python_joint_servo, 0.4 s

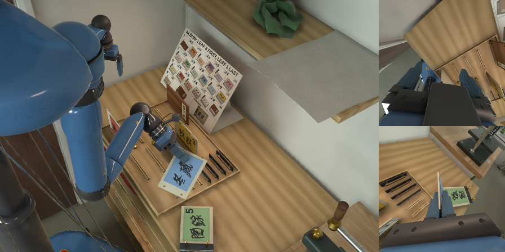R joints -5 -13 113 -54 -102 -130, 345 -369 990, -4 -79 -61, -82 -32 47, 9. L joints -10 30 80 0 -110 25, 596 125 1025, 0 0 -100, 26 -96 0, 94. Torso joints 806. Base. Camera -505 -810 2136, 62 31 -72, 46 -89 1
right.servo_j([-0.085, -0.226, 1.969, -0.934, -1.781, -2.262])
right.gripper.move(0.009)
left.servo_j([-0.173, 0.521, 1.402, 0.001, -1.920, 0.440])
left.gripper.move(0.094)
torso.move(0.806)
base.move(0.000, 0.000, 0.000)

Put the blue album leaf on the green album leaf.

right.servo_j([-0.045, -0.304, 1.739, -1.233, -1.608, -2.412])
right.gripper.move(0.000)
